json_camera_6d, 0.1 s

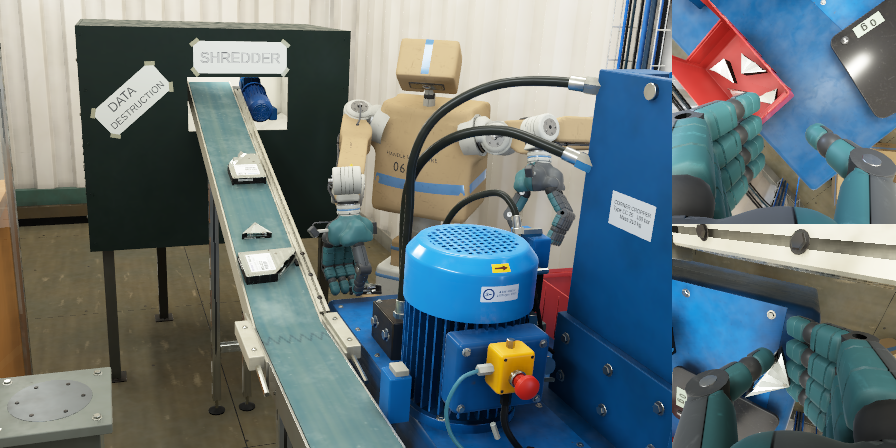R 42 154 1876, 5 99 10, -46 -6 89, 14, tips 0 -26 180, 43 13 183, 14 13 183, -14 14 183, -43 14 183. L 503 27 1821, -3 100 -7, -89 0 46, 53, tips 0 41 180, 43 -38 184, 14 -38 184, -14 -38 184, -43 -38 184. Camera 742, 3 -96 -29
{"right": {"position": [0.042, 0.154, 1.876], "rotation": [-0.888, 0.094, -0.450, -0.457, -0.063, 0.887], "gripper": 0.014, "thumb": [0.000, -0.026, 0.180], "index": [0.043, 0.013, 0.183], "middle": [0.014, 0.013, 0.183], "ring": [-0.014, 0.014, 0.183], "little": [-0.043, 0.014, 0.183]}, "left": {"position": [0.503, 0.027, 1.821], "rotation": [-0.462, -0.077, -0.884, -0.886, 0.003, 0.463], "gripper": 0.053, "thumb": [0.000, 0.041, 0.180], "index": [0.043, -0.038, 0.184], "middle": [0.014, -0.038, 0.184], "ring": [-0.014, -0.038, 0.184], "little": [-0.043, -0.038, 0.184]}}

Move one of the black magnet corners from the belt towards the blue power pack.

{"right": {"position": [0.042, 0.154, 1.874], "rotation": [-0.890, 0.090, -0.447, -0.453, -0.062, 0.889], "gripper": 0.000, "thumb": [0.000, -0.017, 0.177], "index": [0.043, 0.009, 0.182], "middle": [0.014, 0.009, 0.182], "ring": [-0.014, 0.009, 0.182], "little": [-0.043, 0.009, 0.182]}, "left": {"position": [0.503, 0.028, 1.821], "rotation": [-0.462, -0.077, -0.883, -0.886, 0.003, 0.463], "gripper": 0.052, "thumb": [0.000, 0.040, 0.180], "index": [0.043, -0.038, 0.184], "middle": [0.014, -0.038, 0.184], "ring": [-0.014, -0.038, 0.184], "little": [-0.043, -0.038, 0.184]}}
